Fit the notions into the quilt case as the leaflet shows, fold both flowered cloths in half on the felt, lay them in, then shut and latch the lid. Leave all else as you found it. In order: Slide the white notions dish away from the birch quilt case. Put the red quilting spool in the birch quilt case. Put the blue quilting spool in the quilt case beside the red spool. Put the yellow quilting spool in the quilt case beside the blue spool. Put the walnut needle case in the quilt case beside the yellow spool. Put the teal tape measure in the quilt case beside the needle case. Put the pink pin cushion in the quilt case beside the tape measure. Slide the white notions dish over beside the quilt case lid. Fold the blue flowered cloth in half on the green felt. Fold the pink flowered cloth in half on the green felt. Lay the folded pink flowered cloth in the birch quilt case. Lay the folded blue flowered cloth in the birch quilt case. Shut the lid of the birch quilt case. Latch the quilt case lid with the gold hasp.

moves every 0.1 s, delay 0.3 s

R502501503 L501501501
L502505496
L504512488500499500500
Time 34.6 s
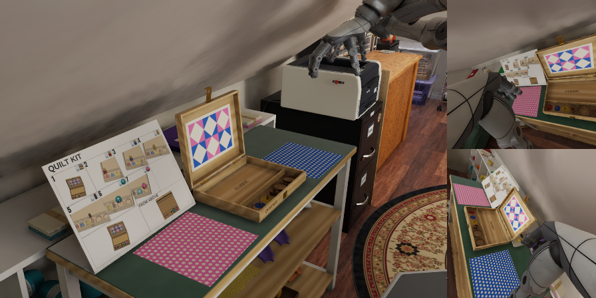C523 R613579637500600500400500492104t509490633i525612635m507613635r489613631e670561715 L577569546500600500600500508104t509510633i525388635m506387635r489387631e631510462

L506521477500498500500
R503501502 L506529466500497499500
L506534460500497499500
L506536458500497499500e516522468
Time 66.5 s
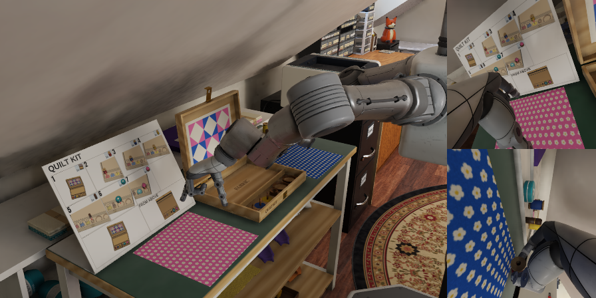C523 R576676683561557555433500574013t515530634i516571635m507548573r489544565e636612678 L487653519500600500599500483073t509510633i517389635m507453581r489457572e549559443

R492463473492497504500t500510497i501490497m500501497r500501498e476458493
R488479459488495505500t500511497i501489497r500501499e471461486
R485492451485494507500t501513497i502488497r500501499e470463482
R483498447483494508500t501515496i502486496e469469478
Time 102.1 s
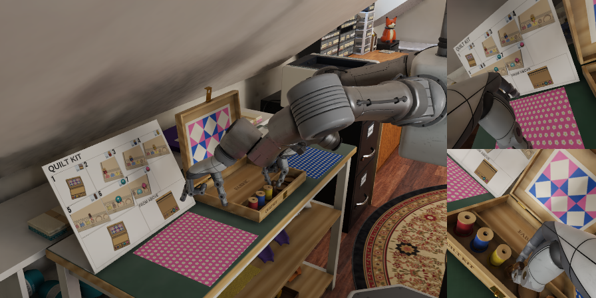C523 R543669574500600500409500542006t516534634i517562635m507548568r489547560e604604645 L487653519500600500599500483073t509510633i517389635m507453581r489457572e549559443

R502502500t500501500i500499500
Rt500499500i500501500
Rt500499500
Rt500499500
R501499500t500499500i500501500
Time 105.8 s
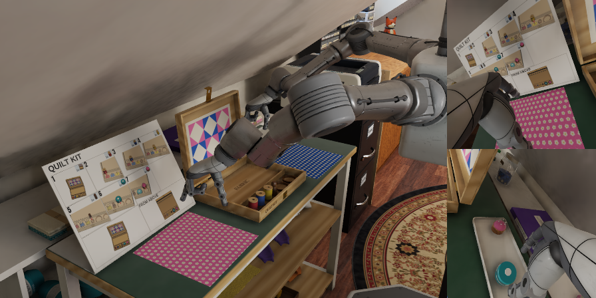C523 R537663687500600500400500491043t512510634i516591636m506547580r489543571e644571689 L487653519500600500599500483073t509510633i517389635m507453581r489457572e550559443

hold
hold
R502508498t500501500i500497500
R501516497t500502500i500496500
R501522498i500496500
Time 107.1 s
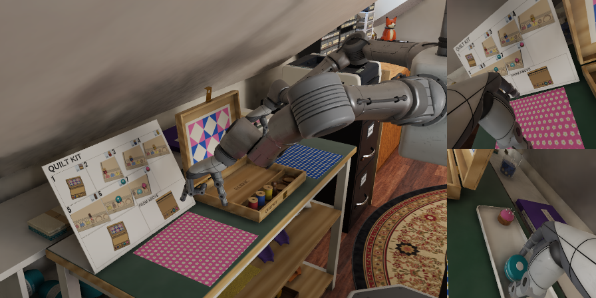C523 R537676687500600499400500491034t513514634i516580636m506547580r489543571e641580688 L487653519500600500599500483073t509510633i517389635m507453581r489457572e550559443

R503499499t500503500i500496499
R503489499t501509499i501491498m500500498r500500498e488496493
R504476498t501515498i502486496m500500496r500500497e491486495
R506464491501499500500t501515498r500500497e496479497
R510461482t501516498i501484496m500500497r500500497e499476498
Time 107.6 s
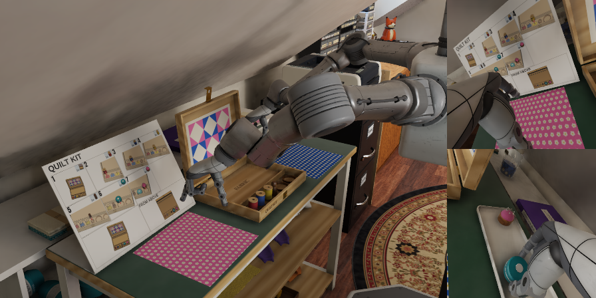C523 R537676687500600499400500491030t513515634i516576636m506547580r489543571e641580688 L487653519500600500599500483073t509510633i517389635m507453581r489457572e550559443

R517475467500498500500t501516498m500500497r500500497
R522491455500498500500t501517498m500500497r500500497
R525502449499498500500t501517498m500500497r500501497
R525504447499497500500t501516498m500500497r500501497
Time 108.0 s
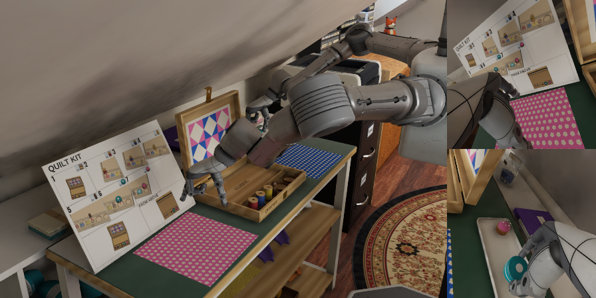C523 R538663683500600500400500490029t513516634i517575635m506547576r489543568e645570690 L487653519500600500599500483073t509510633i517389635m507453581r489457572e550559443

R523504446499496500500t501516498m500500497r500501497
R521503445t501516498m500500497
R518503445499497499500t501516497m500501497r500501498
R515503445499497499500t501516497e475514489
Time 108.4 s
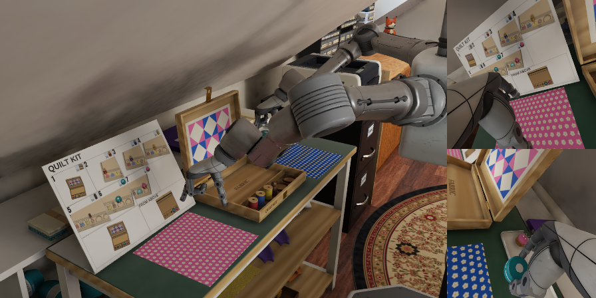C523 R546660663500600501401500487029t513516634i516575635m507547572r489544563e652574693 L487653519500600500599500483073t509510633i517389635m507453581r489457572e550559443

R510502444499497500500t501516498r500502499e468514485
R508503444500497500500t500516498e464514482
R504503444500497500500t500516498e460516478
R501503444499497500500t500516498e458515475
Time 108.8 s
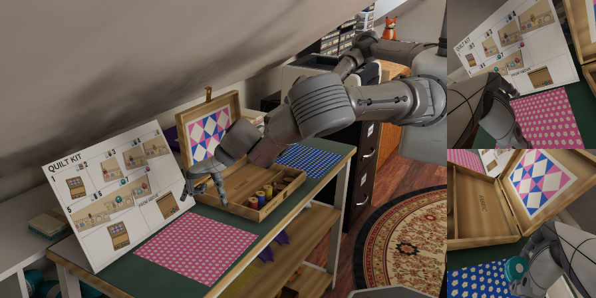C523 R553661640500600500401500483029t513516634i516575635m507548568r489545561e651580693 L487653519500600500599500483073t509510633i517389635m507453581r489457572e550559443

R499502444499497500500t500516498
R498502444500497500500t500516498
R498502444500497500500t500516498
R499502446t500516498e458510463
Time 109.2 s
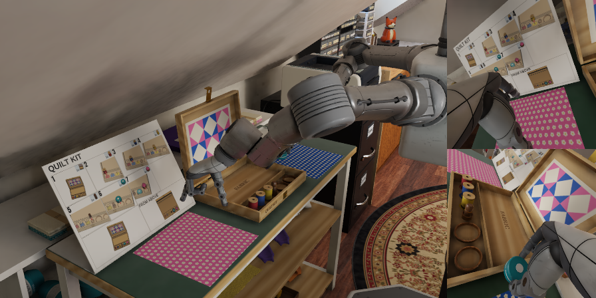C523 R554662616500600500402500479029t513516634i516575635m507548568r489547560e639586687 L487653519500600500599500483073t509510633i517389635m507453581r489457572e549559443

R500502457500498500500t500516498e466506468
R500502470t500516498
R501501485t500516498
Rt500516498
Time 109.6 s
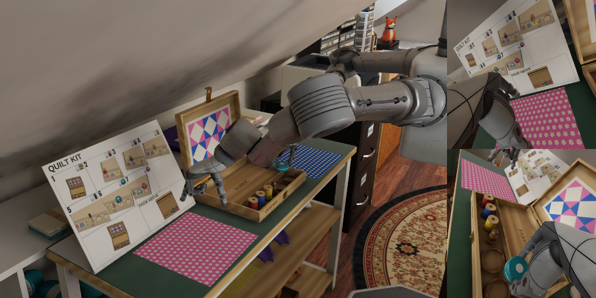C523 R552662593500600500403500475029t513516634i516575635m507548568r489547560e624592675 L487653519500600500599500483073t509510633i517389635m507453581r489457572e550559443

Rt500516498
Rt499516498
Rt499516498
Rt499516498
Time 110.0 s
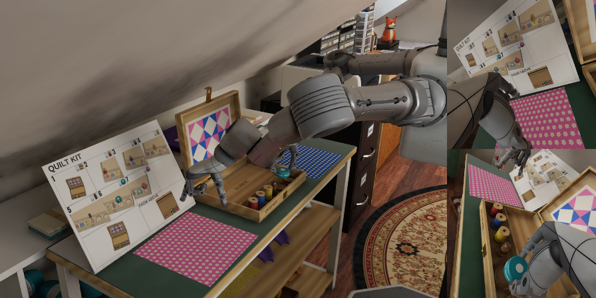C523 R551663585500600500403500474029t513516634i516575635m507548568r489547560e619593670 L487653519500600500599500483073t509510633i517389635m507453581r489457572e549559443

R501501501t499517497
Rt499517497
Rt499516498
R502500501t499516498
Rt499516498
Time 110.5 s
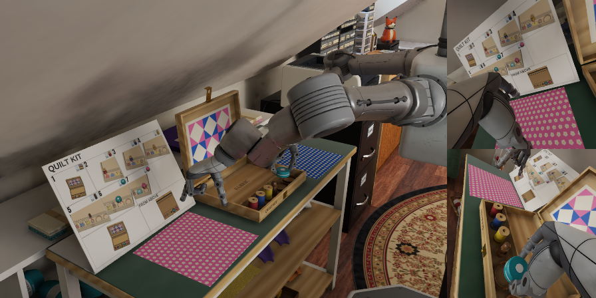C523 R551663585500600500403500474029t513516634i516575635m507548568r489547560e619593670 L487653519500600500599500483073t509510633i517389635m507453581r489457572e549559443

Rt499516497
R501505499t499516497
R500512498t498516497
R500519498t498516498
R501522499t498516498
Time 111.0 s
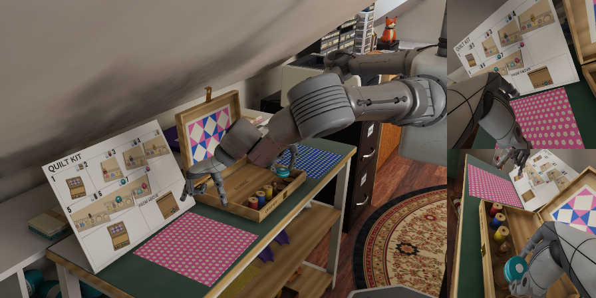C523 R551663585500600500403500474029t513516634i516575635m507548568r489547560e619593671 L487653519500600500599500483073t509510633i517389635m507453581r489457572e549559443

R501521499t498516498
R502518500t498517498
R502512500t498517498
Rt498516497i503484496
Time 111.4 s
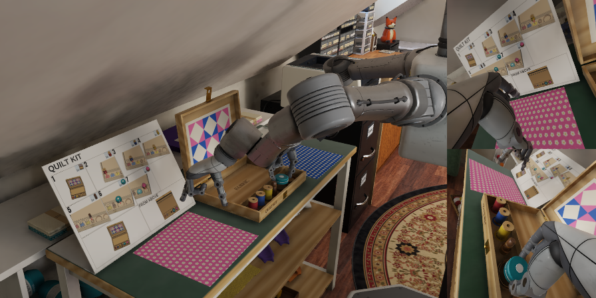C523 R550670584501600500403501474029t513516634i516575635m507548568r489547560e619599669 L487653519500600500599500483073t509510633i517389635m507453581r489457572e549559443

Rt498516497
Rt497516497
R502501501t497516498
Rt499508499i501492498
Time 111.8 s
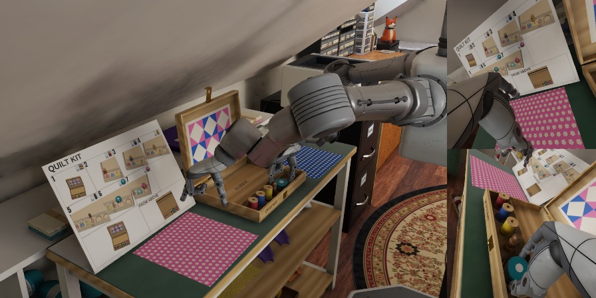C523 R550674584500600500403500474029t513516634i516575635m507548568r489547560e620603668 L487653519500600500599500483073t509510633i517389635m507453581r489457572e549559443

R502502500t500500501i499500500
Rt500499500i500501500
hold
Ri500501500
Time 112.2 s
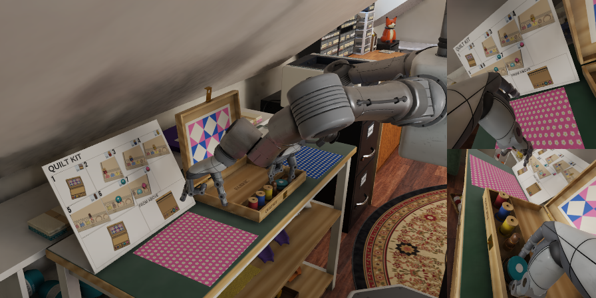C523 R550674584500600500403500474030t513516634i517575635m507548568r489547560e620603668 L487653519500600500599500483073t509510633i517389635m507453581r489457572e549559443

Rt500499500i500501500
R502495500t499496500i500505500m500500501
R502484500t499493500i500511500m500499506r500498505e490484495
R502472505t500496500r500497507e491474499
R502464512t500500499m500500507r500497507e496467506
